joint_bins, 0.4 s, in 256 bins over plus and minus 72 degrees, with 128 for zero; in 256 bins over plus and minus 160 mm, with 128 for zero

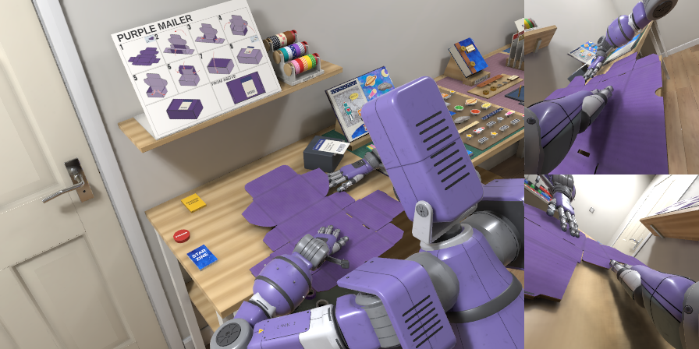R joints 97 35 -44 44 114 -76 -81, 665 -210 762, 12 39 -91, 27 87 41, 29, tips 56 104 74, 27 143 98, 4 153 103, -17 145 98. L joints 93 52 -70 133 47 -55 31, 453 34 770, 12 -14 -98, -63 76 -18, 31, tips 55 -104 74, 26 -144 96, 4 -156 98, -18 -146 96. Torso joints 256. Base. Camera -283 614 1736, 72 -40 -56, -55 -83 -12

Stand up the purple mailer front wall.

128 125 136 124 137 118 122 80 128 128 128 128 128 128 129 128 128 128 128 128 128 128 128 128 128 128 128 76 128 128 128 128 128 128 128 129 130 128 129 129 128 128 128 128
